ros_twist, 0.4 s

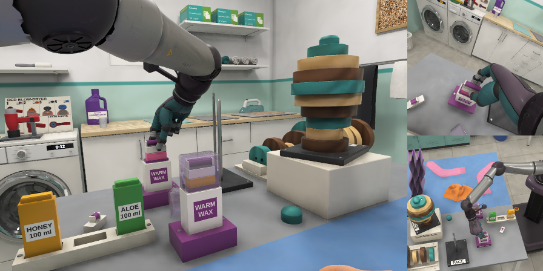R 663 -152 149, -20 25 -95, 73 68 2, 17, tips 15 32 123, 23 64 125, 6 64 125, -10 43 56, -22 42 51. Camera 90 -460 270, 94 30 -16, 30 -95 -4

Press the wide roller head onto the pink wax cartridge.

twist: {linear: {x: -0.001, y: -0.003, z: 0.038}, angular: {x: -0.01, y: -0.01, z: -0.02}}
gripper: {position: 0.003}
thumb: {thumb_x: -0.005, thumb_y: -0.030, thumb_z: 0.014}
index: {index_x: 0.003, index_y: 0.020, index_z: 0.006}
middle: {middle_x: 0.001, middle_y: 0.016, middle_z: 0.006}
ring: {ring_x: 0.000, ring_y: 0.000, ring_z: 0.000}
little: {little_x: 0.000, little_y: 0.000, little_z: 0.000}
